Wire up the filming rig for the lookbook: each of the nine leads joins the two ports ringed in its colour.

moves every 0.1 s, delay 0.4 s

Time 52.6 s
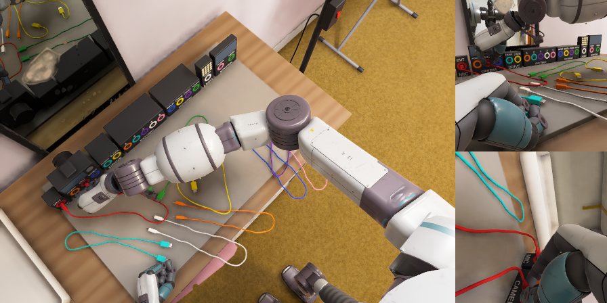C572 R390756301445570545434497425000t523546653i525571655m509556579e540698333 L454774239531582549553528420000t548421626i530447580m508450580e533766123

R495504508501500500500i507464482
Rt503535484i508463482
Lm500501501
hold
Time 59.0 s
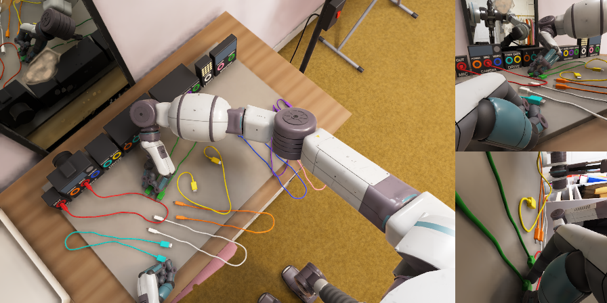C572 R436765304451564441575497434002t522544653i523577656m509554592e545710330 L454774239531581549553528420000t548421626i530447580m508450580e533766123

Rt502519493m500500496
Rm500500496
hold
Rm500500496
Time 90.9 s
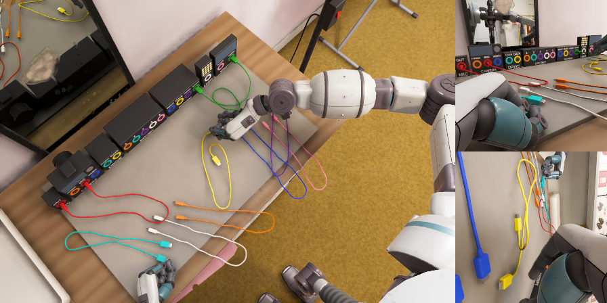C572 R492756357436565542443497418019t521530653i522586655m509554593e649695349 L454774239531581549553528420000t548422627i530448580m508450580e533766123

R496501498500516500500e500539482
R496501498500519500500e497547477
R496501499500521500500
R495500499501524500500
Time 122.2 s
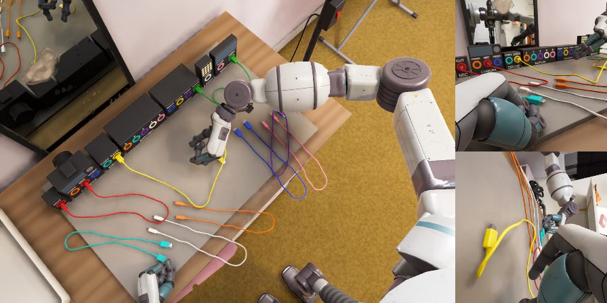C572 R473755331426566484518497402019t522530653i523585655m509554593e612693357 L454774239530582549553528420000t546420626i530443578m508450580e533766123

R496502503501480499500e463509492
R496503502501486499500e473508493
R497503502501491499500
R498503501501495499500
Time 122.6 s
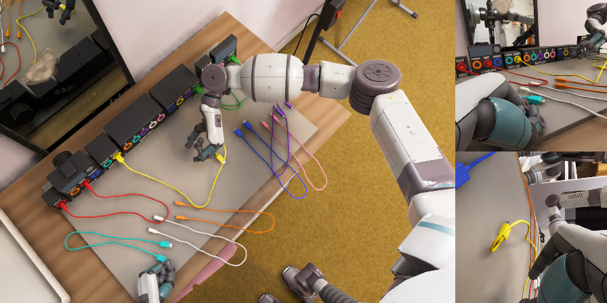C572 R472755332437563455556496417019t522530653i523585655m509554593e594694356 L454774239530582549553528420000t546420626i530444578m508450580e533766123

hold
R499502501501500499500
R499501501
Rt500501500i500499500 Lt497504503
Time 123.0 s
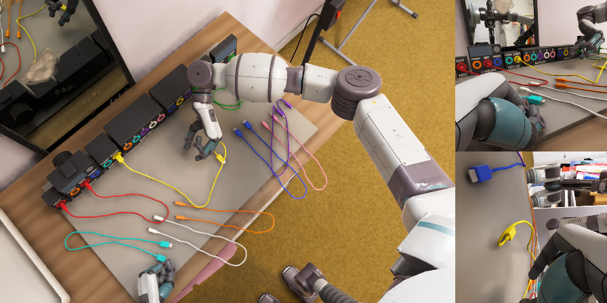C572 R472755332445563446568497427019t522530653i523585655m509554593e585696354 L454774239530582549553528420000t546420626i530444578m508450580e533766123

R500502500500503500500t500502500
R502502499500507500500t500507499i500493499m500500498
R505503498500511500500t500502500i500499500m499500500
R507503496500516500500t500505499i500495499m500500499
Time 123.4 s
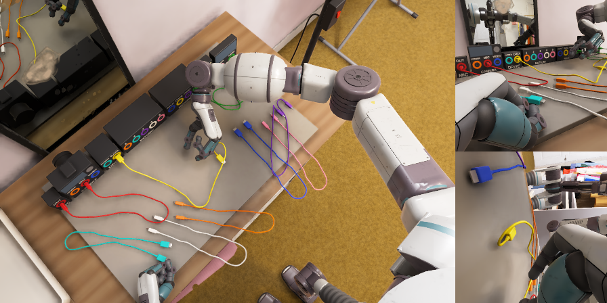C572 R472755332445564446568497427019t522530653i523585655m509554593e585696354 L454774240530582549553528420000t546420626i530444578m508450580e533766123

R510504495500521500500t500498501i500502501m500500501e547501504 Lt497503503
R512504494500525500500e554499503 Lm500500502
R513503493499527500500e557499501
R513504492499528501500t500499500e556498498
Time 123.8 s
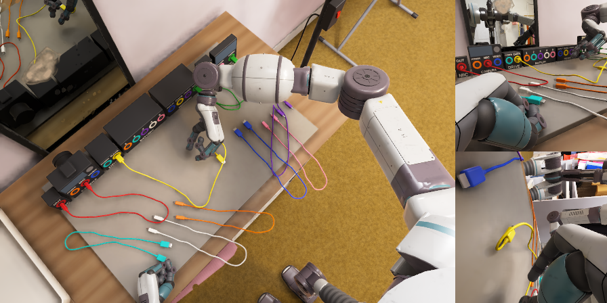C572 R474756331438564456556497417013t522535653i523582654m508554592e596698355 L454774240530582549553528420000t546420626i530444578m508450580e533766123

R513503492500529501500e553495497
R512503493500529501500e547491496
R512505493499528501500e540489497 Lt497502503
R510503495500527501500
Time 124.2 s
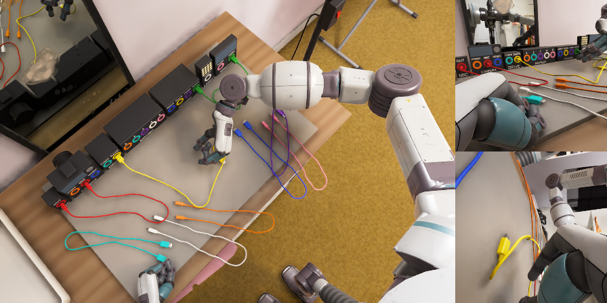C572 R479758329426565483520497402015t521533654i523583655m509554593e619697356 L454774240530582549553528420000t546420626i530444578m508450580e533766123

R508503495500520500500
R504500497499512501500
R502502498499508501500
R502503500500508500500
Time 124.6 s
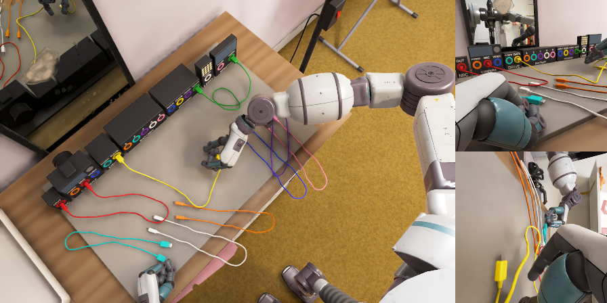C572 R485759328425565515478498402015t521533653i523583655m509554593e635691355 L454774239530582549553528420000t546420626i530444578m508450580e533766123

R501501499500508500500
R501502499500508500500
R502502497500508500500
R502501497500509499500
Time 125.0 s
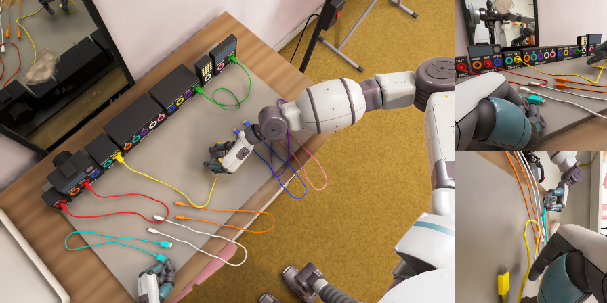C572 R487759328428564527463497407015t521533653i523583655m509554593e638686355 L454774239530582549553528420000t546420626i530444578m508450580e533766123

R503502498499510499500 Lt497503502
R503503501500511500500e515529486
R503502500500511500500
R503502500500512500500e512525487
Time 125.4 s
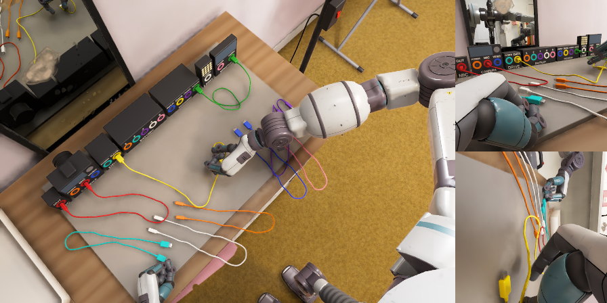C572 R488760327432564535452497413015t521533653i523583655m509554593e640686355 L454774239530582549553528420000t546420626i530444578m508450580e533766123

R506503500501514500500
R507502501501515501500e513528484 Lt497502502
R507502500500512501500e510521487
R504501500500507500500e506513491
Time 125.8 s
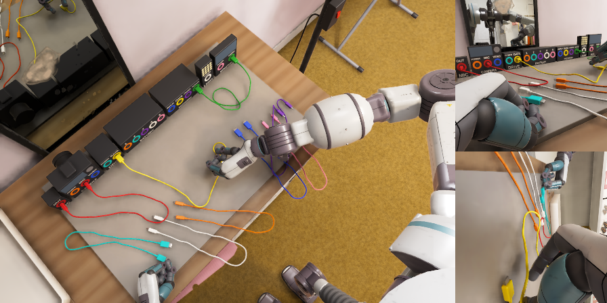C572 R491760327439565546438497422015t521533653i523583655m509554593e645698349 L454774240530582549553528420000t546420625i530444578m508450580e533766123

R501501501501503500500e503507495
hold
hold
hold
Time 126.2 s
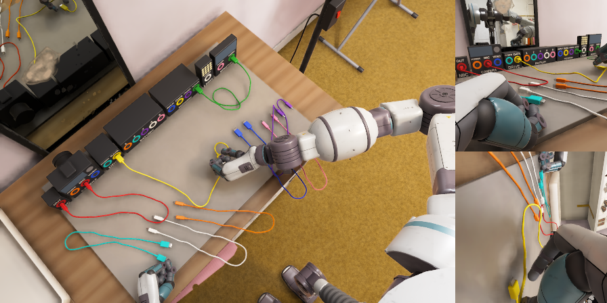C572 R494761328448565555425497433015t521533653i523583655m509554593e649706344 L454774239530582549553528420000t546420625i530444578m508450580e533766123

R498501500500503499500 Lt498501502
R498501500500506499500
R498500500500509500500
R499500500499511500500
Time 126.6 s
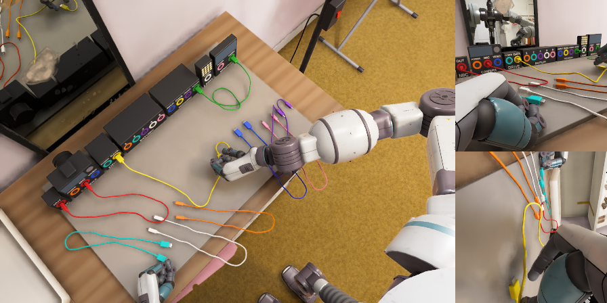C572 R494761328448564556425497434015t521533653i523583655m509554593e649707344 L454774239530582549553528420000t546420625i530444578m508450580e533766123

R499502500500510500500
R498504500500507500500
R498509500500504500500
R498511501
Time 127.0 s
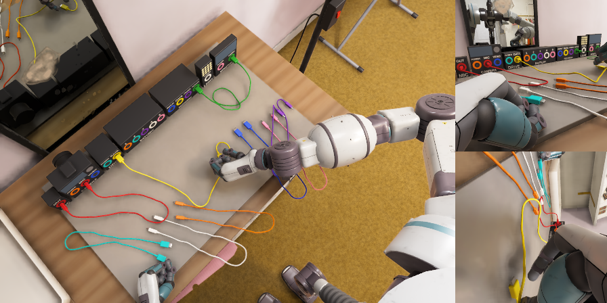C572 R495760328455565562417497444015t521533653i523583655m509554593e648713341 L454774239530582549553528420000t546420626i530444578m508450580e533766123

R499513500
R499511500 Lm499501502
R498507500
R498504500500500499500
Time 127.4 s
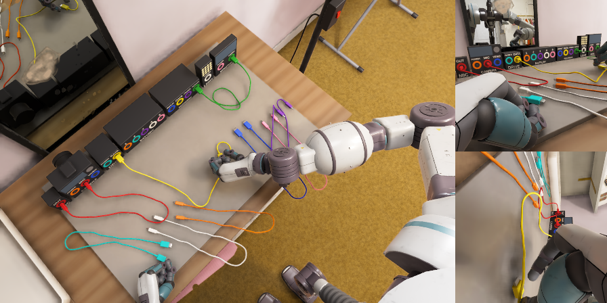C572 R495763328460565564414497449015t521533653i523583655m509554593e647718338 L454774239530582549553528420000t546420626i530444578m508450580e533766123

hold
hold
Rt501504500i500496500
Rt501506500i501494500
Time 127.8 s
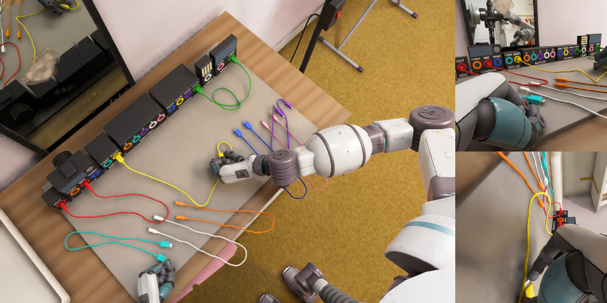C572 R495765328460565565414497450016t520532653i523583655m509554593e647719337 L454774239529582549553528420000t546420626i530444578m507450580e533766123

Li499500500
Rt501506500i501492500
Rt501505500i501492499 Lm500501501
Rt501505500i502490499
Rt501505500i502489499
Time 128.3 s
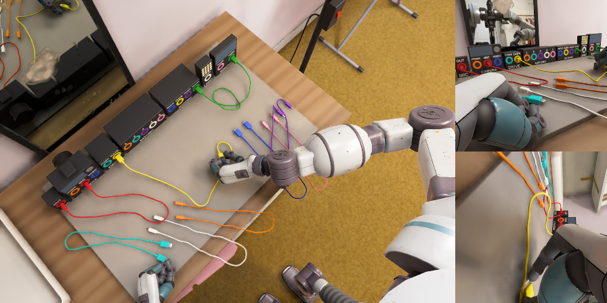C572 R495765328460565565414497449012t520535653i523581656m509554593e647720337 L454774239529582549553528420000t546420626i530444578m507450580e533766123

Rt500506500
Rt500501500i501488499
Rt501507498i502487497m500500499
Rt501514496i503480494m500500496 Lt497501501i500501500
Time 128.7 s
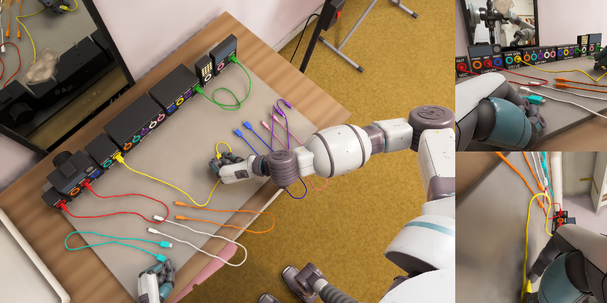C572 R495765328459565565414496449006t521540654i523578656m509554593e647720337 L454774239530582549553528420000t546420626i529444578m508450580e533766123

Rt502521494i504476492
Rt503523494i504477493m500500496
Rm500500496
Rt504525493i504479493m500500496
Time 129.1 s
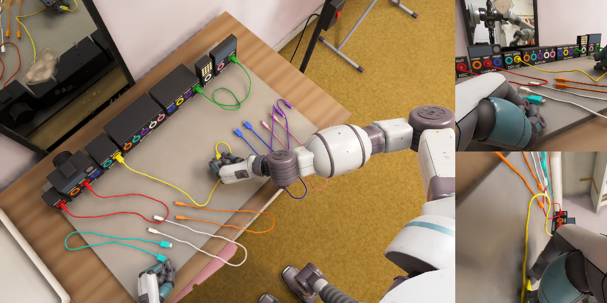C572 R495765328459565565414496449003t521540654i524573657m509554592e647720337 L454774239530582549553528420000t546420626i529444578m508450580e533766123

hold
R500505502500501499500i503478492m500500496
R500505502500502499500
R499505502500502499500m500500496
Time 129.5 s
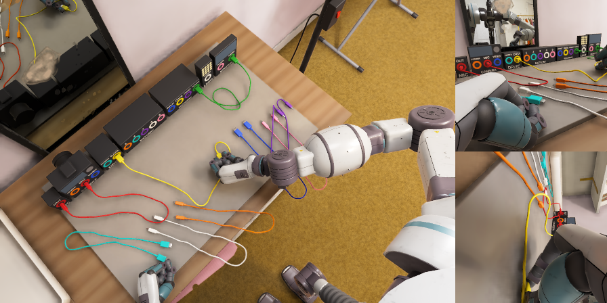C572 R494765328459565565414496449003t519539655i524570656m509554587e647720337 L454774239530582549553528420000t546420625i529444578m508450580e533766123

R498504502500502499500 Lt497500501
R499504502500503498500m500501497
R499504502500503498500
R498504502500503499500 Lm500500501
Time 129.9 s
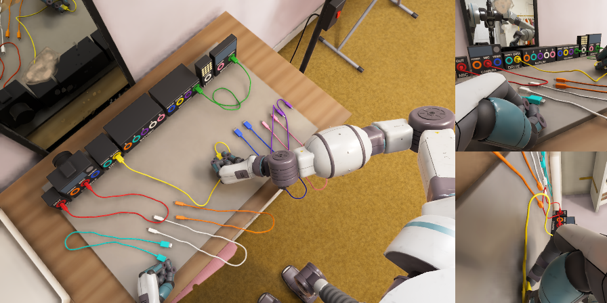C572 R495765328460564565413496451002t518541654i524572657m509555582e647721336 L454774239530582549553528420000t546420625i529444578m508450580e533766123

hold
R499504502500502499500
R498503503500503499500
hold
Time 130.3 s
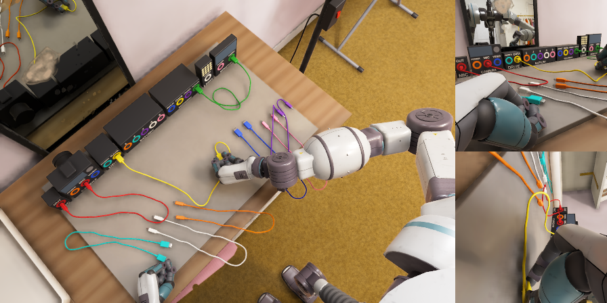C572 R495765328462565566412496453002t518541654i524572657m509555579e646722336 L454774239530582549553528420000t546420626i529444578m508450580e533766123

R499503502501502499500
R499503501501502499500 Lm499501501
hold
hold
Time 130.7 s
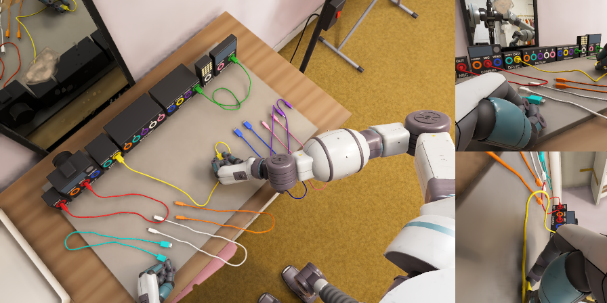C572 R495765328464565567410496456002t518541654i524572657m509555579e645724335 L454774239530582549553529420000t546419625i529444578m508450580e533766123

R499497501
R498490501499501499500 Lm500501502
R497484501498502499500t505521494i504479493
R496483500497504499500t504516496i503483495m500501499
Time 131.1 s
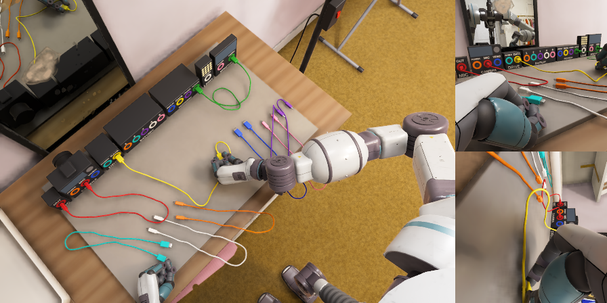C572 R495765328466564569409497458002t518541654i524572657m509555579e645725334 L454774239530582549553528420000t546419625i529444578m507450580e533766123

R494482502495509498500t504515497i502485496e483502504 Lm500501502
R492481503492515498500e473508502
R489477505489521497500t504516496i502484495
R488476506486524497500t504518495i503483495
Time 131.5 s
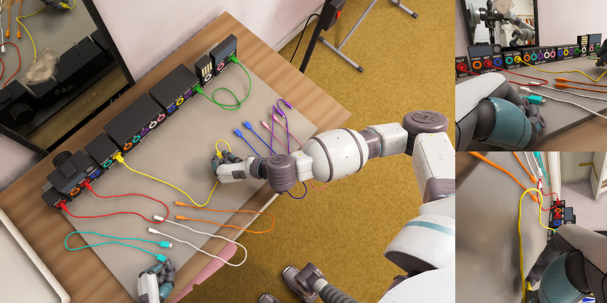C572 R495760328468566568408497460002t518541654i524572657m509556579e643724336 L454774239530582549553528420000t546420626i529444578m508450580e533766123

R487478507486526498500t504520494i503482494
R487484507487527498500t504521494i503479494
R486490508489528499500t504522494i503478493
R485496508492529500500t505524493i504476492
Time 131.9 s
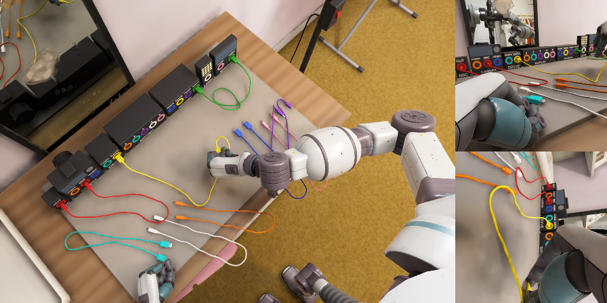C572 R492751329486576564401495484004t518540655i524572657m509556578e629728336 L454774239530582549553528420000t546419626i529444578m508450580e533766123

R484499509496529500500e451514486
R483502509500529499500e450510487 Li500501500
R482514509505528496500e450508485
R480529507510525492500e451507484
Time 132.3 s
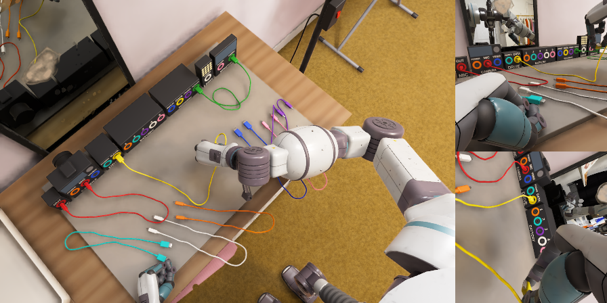C572 R489745332510587549403497524003t518540655i524572657m509556578e608737332 L454774239530582549553528420000t546420626i529444578m508450580e533766123

R479538503513519490500
R478541498513513490500
R479532491508507493500
R479520485504502497500
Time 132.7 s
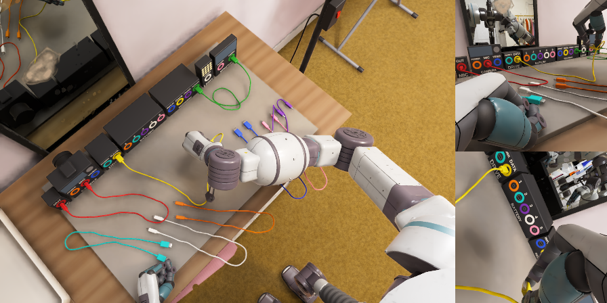C572 R483749336531585542421499561003t518540655i524571657m509556578e587740326 L454774239530582549553528420000t546420626i529444578m508450580e533766123

R484513487
R490511492t505519495i503481494 Lm499501501
R495508497t504515496i502485496
hold
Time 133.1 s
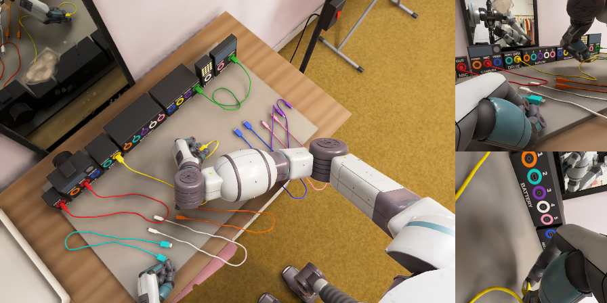C572 R475762334548575546433498574003t518540655i524571657m509556578e574743318 L454774239530582549553528420000t546420626i529444578m508450580e533766123

Rt505517496i503484495
Rt505519495i503482494 Lm500501501
Rm500499501
Rt504512497i502489497m500499504 Lt498500501
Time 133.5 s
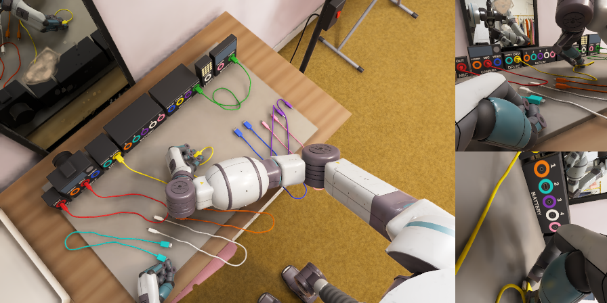C572 R472765331548574547432497574004t517540655i524572657m509556578e572743316 L454774239530582549553528420000t546420626i529444578m507450580e533766123

Rt504500498i500503498m500499507
Rt504492499i499513499m500498510
Rt503490499i498515499m500498510
Rt502490499i499514498m500500507
